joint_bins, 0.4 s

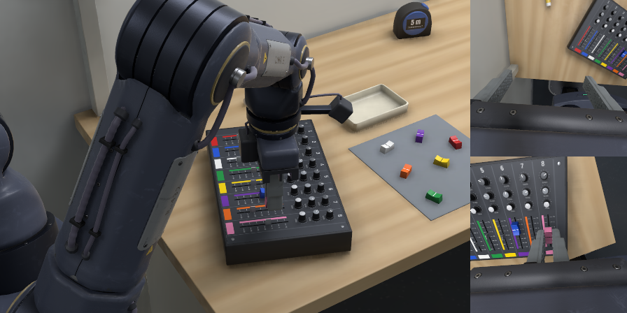R joints -30 30 0 103 -20 58 64, 405 -40 91, 0 1 -100, -37 -93 -1, 10. L joints -5 10 2 77 -20 95 5, 428 284 290, 0 0 -100, 0 -100 0, 110. Torso joints 423. Camera -23 -746 802, 37 70 -61, 87 -49 -4

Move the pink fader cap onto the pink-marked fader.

127 129 128 132 127 123 130 0 128 128 128 128 128 128 128 255 128
